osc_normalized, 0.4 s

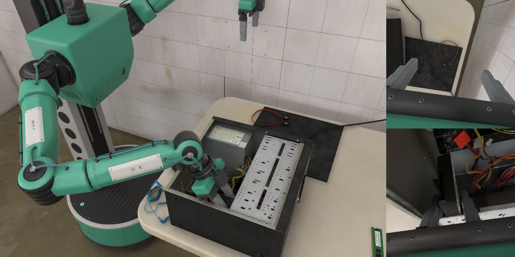R 764 -309 147, 54 1 -84, -1 100 0, 34. L 611 245 386, 0 0 -100, 0 100 0, 110. Camera 975 -825 915, -38 65 -66, 89 46 -7

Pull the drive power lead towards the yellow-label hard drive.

[-0.062, 0.005, 0.098, 0.000, 0.000, 0.000, 0.38, 0.002, 0.001, -0.001, 0.000, 0.000, 0.000, -1.00]
